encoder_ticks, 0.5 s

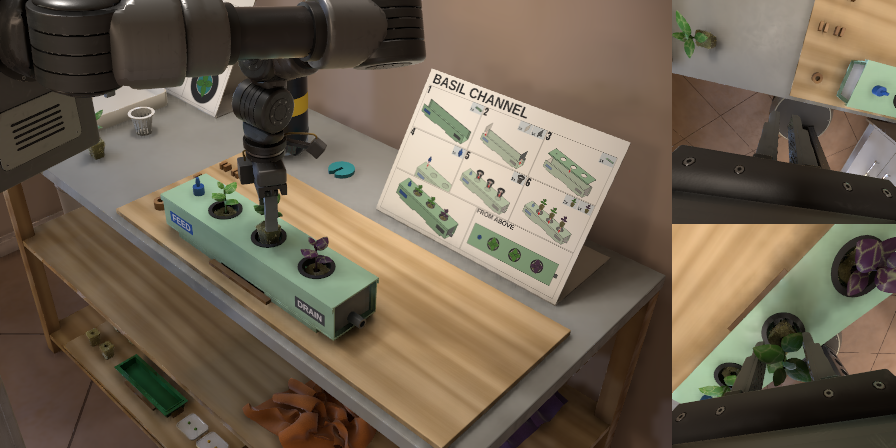R joints 84 34 -116 120 -67 -18 34, 395 -231 939, -1 0 -100, -64 -77 0, 42. L joints 107 23 -122 125 -61 -1 -2, 420 179 1054, 0 0 -100, -17 -99 0, 13. Torso joints 879. Base. Camera -425 -947 1682, 67 47 -57, 58 -82 0
3005,2431,734,3416,1288,1843,2431,42,3265,2312,663,3473,1357,2037,2023,13,879,0,0,2048

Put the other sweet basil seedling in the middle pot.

2965,2425,716,3375,1327,1810,2390,58,3265,2313,663,3473,1357,2037,2022,13,879,0,0,2048
